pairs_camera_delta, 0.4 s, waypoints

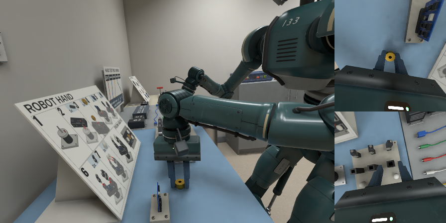R 41 5 896, -46 87 17, -4 -21 98, 42. L 33 183 472, 8 97 22, -98 4 18, 24. Base. Camera 301, -8 -97 -22

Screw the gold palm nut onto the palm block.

L: position x=-2 y=-23 z=+0 rotation rx=-0.1 ry=-1.1 rz=-0.3 grip=-23 | base forward=+0 left=+0 turn_left=+0.0
